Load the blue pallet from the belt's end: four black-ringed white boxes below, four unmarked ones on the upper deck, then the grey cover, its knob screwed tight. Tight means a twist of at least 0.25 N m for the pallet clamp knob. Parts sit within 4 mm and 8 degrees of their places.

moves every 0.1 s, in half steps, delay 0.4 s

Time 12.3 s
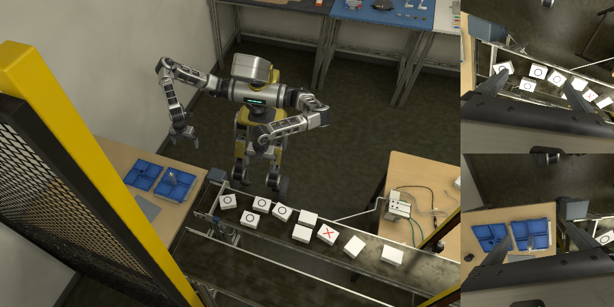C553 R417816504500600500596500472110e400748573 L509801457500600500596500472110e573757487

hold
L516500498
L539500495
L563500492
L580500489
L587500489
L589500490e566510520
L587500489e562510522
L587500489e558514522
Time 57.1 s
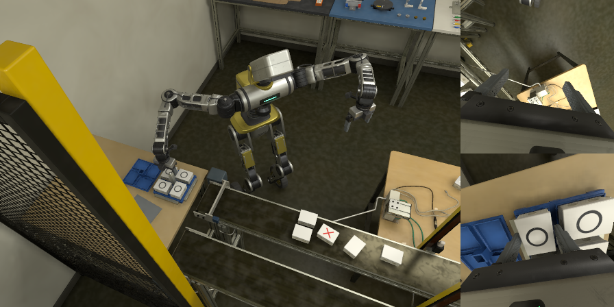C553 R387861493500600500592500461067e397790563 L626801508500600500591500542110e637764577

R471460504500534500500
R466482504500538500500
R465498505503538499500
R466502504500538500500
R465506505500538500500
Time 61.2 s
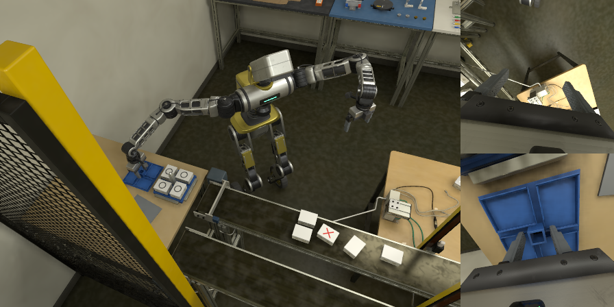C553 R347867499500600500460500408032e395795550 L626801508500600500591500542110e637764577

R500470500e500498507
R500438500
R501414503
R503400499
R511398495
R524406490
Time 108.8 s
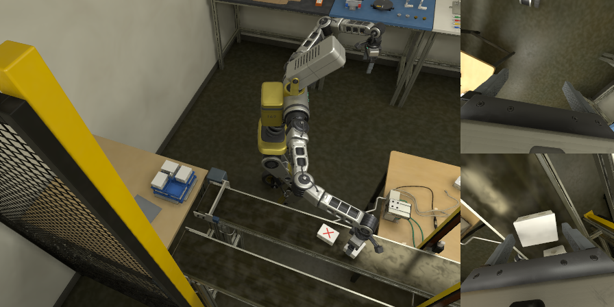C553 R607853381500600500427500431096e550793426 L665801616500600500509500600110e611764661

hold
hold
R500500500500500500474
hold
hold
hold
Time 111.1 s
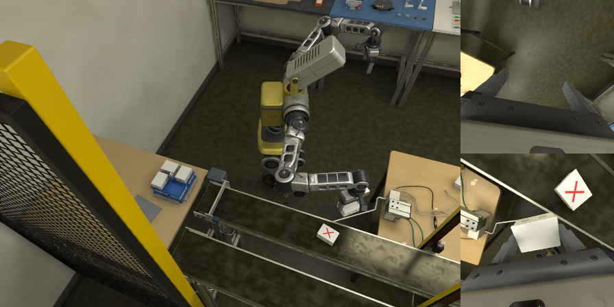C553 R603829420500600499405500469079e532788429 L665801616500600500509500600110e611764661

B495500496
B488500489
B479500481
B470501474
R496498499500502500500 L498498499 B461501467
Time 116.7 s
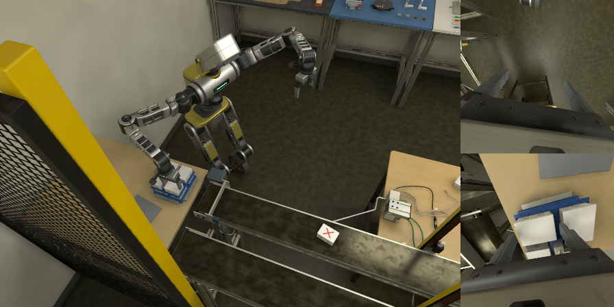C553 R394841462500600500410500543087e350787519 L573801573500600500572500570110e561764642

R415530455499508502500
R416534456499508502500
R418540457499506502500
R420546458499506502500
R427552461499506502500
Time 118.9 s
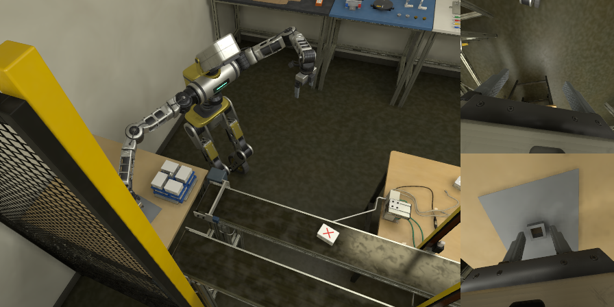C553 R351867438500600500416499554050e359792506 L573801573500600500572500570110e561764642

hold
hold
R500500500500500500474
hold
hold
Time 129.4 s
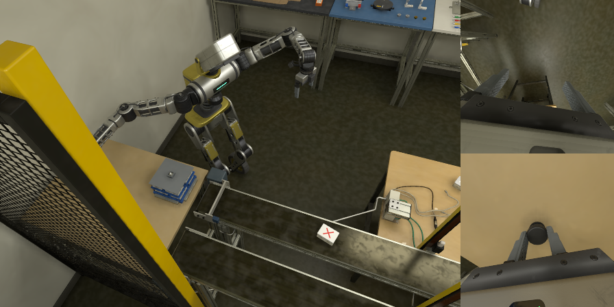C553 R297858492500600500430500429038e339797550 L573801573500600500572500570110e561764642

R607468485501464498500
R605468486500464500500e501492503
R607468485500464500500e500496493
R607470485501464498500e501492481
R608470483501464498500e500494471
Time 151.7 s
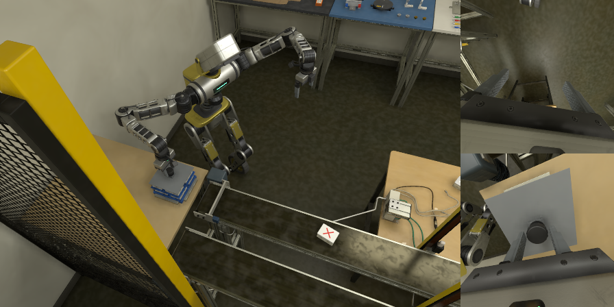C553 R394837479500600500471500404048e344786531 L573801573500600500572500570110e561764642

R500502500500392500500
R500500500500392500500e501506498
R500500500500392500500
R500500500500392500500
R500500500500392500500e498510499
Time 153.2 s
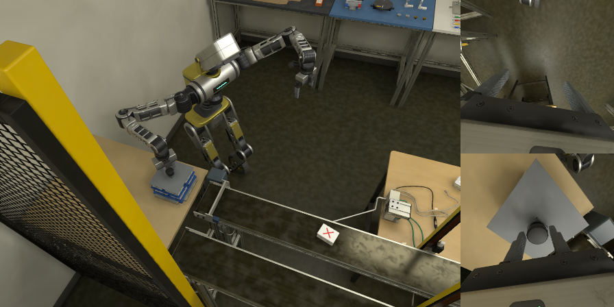C553 R394837479501600500584500554048e344789531 L573801573500600500572500570110e561763643

R500500500500524500500
R500500500502566501500e502500497
R500500500502596501500
R500500500500604500500e500502500
R500500500500604500500
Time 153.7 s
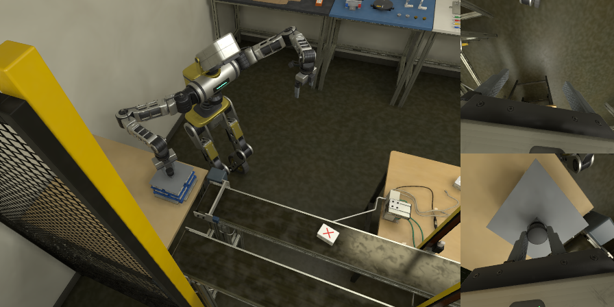C553 R394837479501600500588500548038e344788531 L573801573500600500572500570110e561763643

R500500500500604500500
R500500500500606500500
R500500500500606500500e500500500
R500500500500604500500
R500500500500604500500
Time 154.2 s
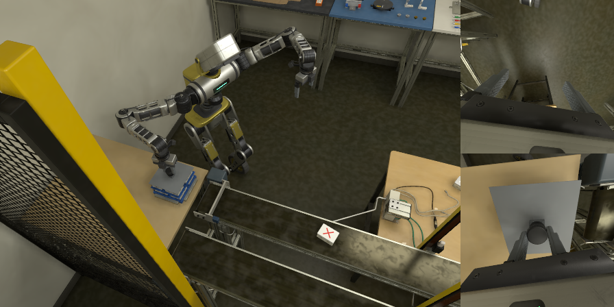C553 R394837479500600500590500456038e344788531 L573801573500600500572500570110e561764642

R500500500500606500500e500496500
R500500500500606500500
R500500500501604498500
R500500500501604498500e499500502
R500500500500606500500
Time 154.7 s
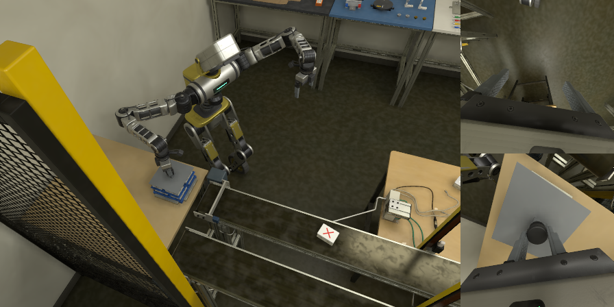C553 R394837479500600500511500401038e344787531 L573801573500600500572500570110e561764642

R500500500500606500500
R500500500501606498500
R500500500501604498500e498500503
R500498500501604498500
R500498500501606498500
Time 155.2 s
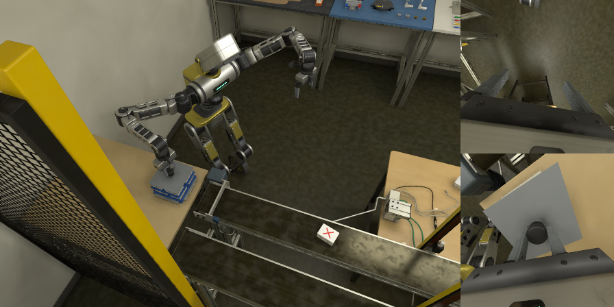C553 R394837479500600500429500430038e344786531 L573801573500600500572500570110e561764642

R500498500501606498500
R500498500501604498500e499500502
R500498500501604498500
R500498500498606499500
R500498500498606499500
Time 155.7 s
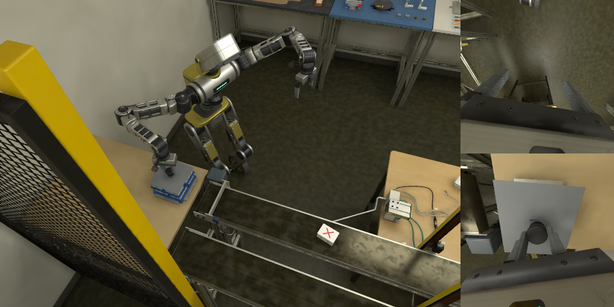C553 R394837479500600500405500532038e344783531 L573801573500600500572500570110e561764642

R500498500498606499500e501498503
R500498500498582499500
R500498500498540499500
hold
hold
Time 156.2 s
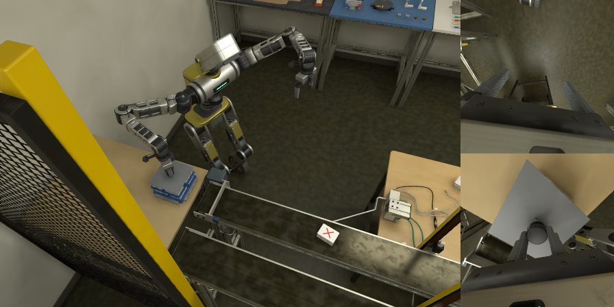C553 R394837479500600500475500597038e344782531 L573801573500600500572500570110e561764642

R500498500498506499524
hold
R500500500500502500500
hold
R500496500
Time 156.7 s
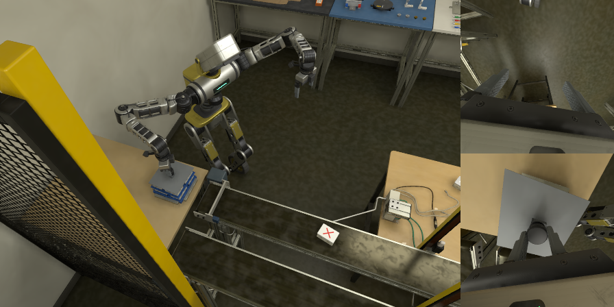C553 R394837479500600500492500600056e344782532 L573801573500600500572500570110e561764642

R500474500
R501448503
R506428513
R511420527
R519430547e499472516
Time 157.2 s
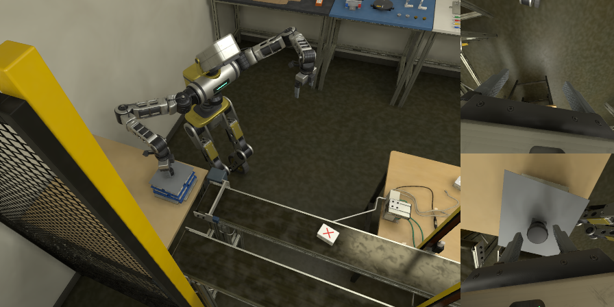C553 R394836479500600500492500600062e344782531 L573801573500600500572500570110e561764642

R524446562e501444534
R524460562e502446537
R520472549e502464530
R511488527e502480518
hold
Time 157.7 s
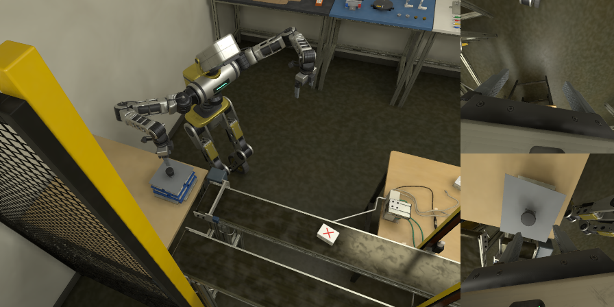C553 R397817487500600500492500600062e344779533 L573801573500600500572500570110e561764642

hold
R500500500500500500500
hold
hold
hold
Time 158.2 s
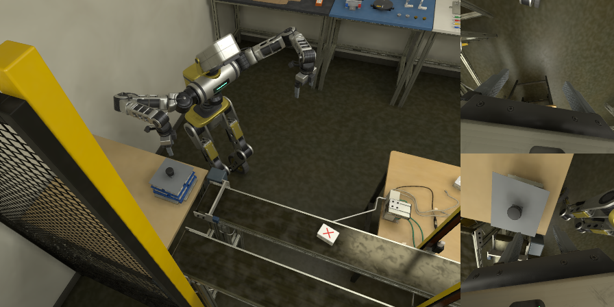C553 R401812496500600500492500600062e345770539 L573801573500600500572500570110e561764642

hold
hold
hold
hold
hold
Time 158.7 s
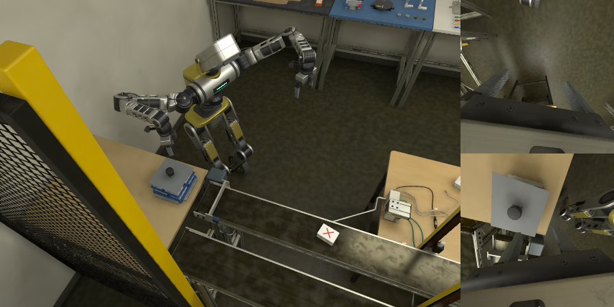C553 R401812496500600500492500600062e345770540 L573801573500600500572500570110e561764642

hold
hold
hold
hold
hold
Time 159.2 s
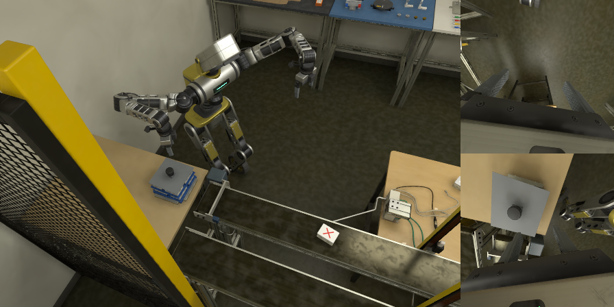C553 R401812496500600500492500600062e345770540 L573801573500600500572500570110e561764642

done
